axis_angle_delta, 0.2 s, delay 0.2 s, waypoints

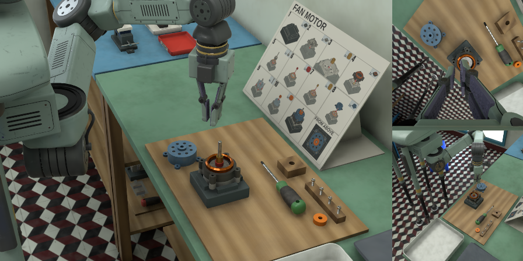R 563 34 197, 0 0 -100, 74 -67 0, 10. Base. Camera 122 -944 864, 32 77 -55, 92 -38 0

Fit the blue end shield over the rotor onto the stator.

position: -0.8 3.7 -3.7; rotation: 0.00 0.00 -1.00 13.0; gripper: 5.0
base: 0.0 0.0 0.0
